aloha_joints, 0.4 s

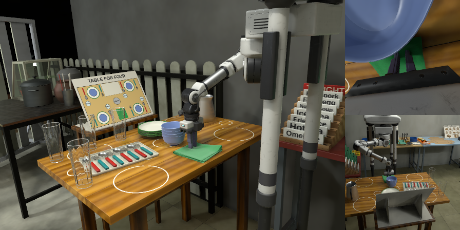R joints 59 97 -119 135 -106 65 76, 555 11 758, 1 -1 -100, 3 -100 1, 16. Torso joints 634. Base. Camera -231 838 1216, 71 -65 -27, -68 -73 -5
[1.034, 1.697, -2.073, 2.354, -1.857, 1.136, 1.325, 0.14, 0.634, 0.000, 0.000, 0.000]

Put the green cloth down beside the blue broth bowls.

[1.062, 1.766, -1.976, 2.392, -1.737, 1.151, 1.245, 0.14, 0.634, 0.000, 0.000, 0.000]
